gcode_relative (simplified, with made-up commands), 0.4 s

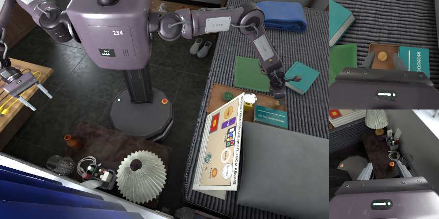R 307 -324 356, 40 58 -71, 82 -57 0, 70. L 102 877 139, 15 56 -82, 97 -26 0, 54. Base. Camera 696 237 973, -51 -3 -86, -4 100 -1

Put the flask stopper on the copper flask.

T1 G91 G1 X0.1 Y0.4 Z0.1
T2 G91 G1 X-1.9 Y6.4 Z-2.1 A0.0 B0.0 C-0.4 S54.1
